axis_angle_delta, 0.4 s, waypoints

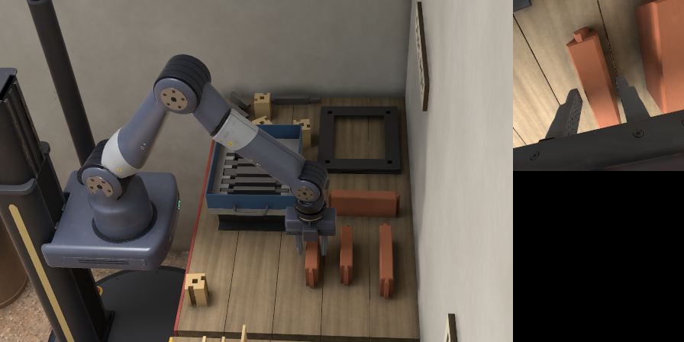R 534 -91 67, 0 0 -100, 100 1 0, 44. Base. Camera 642 -1259 1465, -13 71 -69, 99 11 -8

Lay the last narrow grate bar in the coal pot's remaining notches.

position: 0.0 0.2 4.9; rotation: -0.30 -0.96 0.00 0.5
base: 0.0 0.0 0.0
